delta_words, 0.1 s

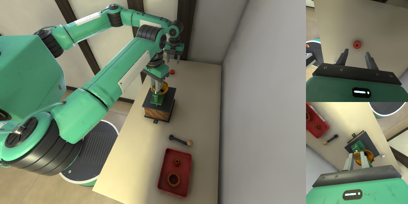R -19 429 404, 0 100 0, -72 0 69, 22. L 95 575 761, -1 100 -1, 95 1 -31, 54. Base. Camera 1474, -5 80 60, 100 6 0

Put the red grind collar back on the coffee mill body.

R right 0 close 22 L down 30 near 1 tipaway 0 B500500500
